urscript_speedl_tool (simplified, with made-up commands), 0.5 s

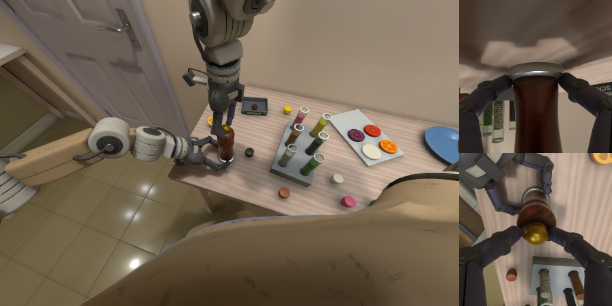R -10 315 266, 0 100 0, 39 0 92, 29, tips 0 -23 146, 0 22 146. L -20 454 264, 75 62 23, -29 -1 96, 50, tips 0 33 145, 0 -33 146. Base. Head -18 59. Camera 472, 0 86 51, 100 0 0

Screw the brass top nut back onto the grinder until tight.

right: speedl(in_tool([0.002, 0.001, 0.001, 0.00, 0.00, -1.28]), a=5)
right: rq_move(196)
right: set_thumb([0.000, 0.000, 0.000])
right: set_index([0.000, 0.000, 0.000])
left: speedl(in_tool([0.000, 0.000, 0.000, 0.00, 0.00, 0.00]), a=5)
left: rq_move(163)
left: set_thumb([0.000, 0.000, 0.000])
left: set_index([0.000, 0.000, 0.000])
set_base([0.000, 0.000, 0.000])
set_head([0.00, 0.00])
